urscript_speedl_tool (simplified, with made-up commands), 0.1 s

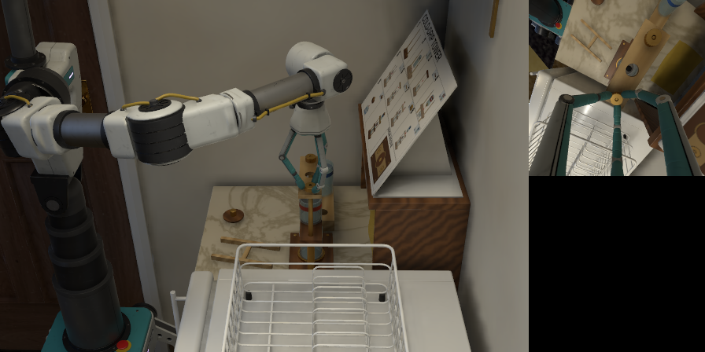R 65 865 1272, 0 100 0, 100 0 -8, 21, tips 0 -17 199, 15 8 199, -14 9 199. Base. Camera 1134, -2 55 84, 100 4 0

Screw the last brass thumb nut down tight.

speedl(in_tool([-0.002, -0.003, 0.001, 0.02, 0.00, 2.04]), a=5)
rq_move(247)
set_thumb([0.000, 0.000, 0.000])
set_index([0.000, 0.000, 0.000])
set_middle([0.000, 0.000, 0.000])
set_base([0.000, 0.000, 0.00])
